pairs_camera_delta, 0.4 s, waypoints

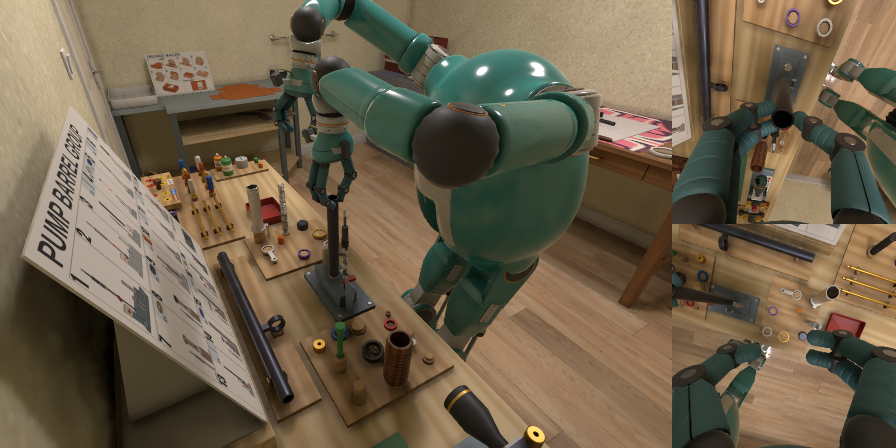R -97 -215 861, -15 92 36, -75 -34 57, 44, tips 0 -31 129, 12 30 131, -12 30 131. L -5 -54 745, 1 84 55, 76 -36 54, 15, tips 0 17 145, 12 -17 146, -12 -14 146. Base. Camera 617, -1 -84 -54

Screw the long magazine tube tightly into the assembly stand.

R: position x=+1 y=+0 z=+0 rotation rx=+0.0 ry=-0.9 rz=+0.0 grip=+1 thumb thumb_x=+0 thumb_y=-1 thumb_z=+0 index index_x=+0 index_y=+0 index_z=+0 middle middle_x=+0 middle_y=+0 middle_z=+0 | L: position x=-1 y=+0 z=+0 rotation rx=+0.2 ry=+42.4 rz=+28.0 grip=-15 thumb thumb_x=+0 thumb_y=-13 thumb_z=-6 index index_x=+0 index_y=+9 index_z=-3 middle middle_x=+0 middle_y=+8 middle_z=-3 | base forward=+0 left=+0 turn_left=+0.0
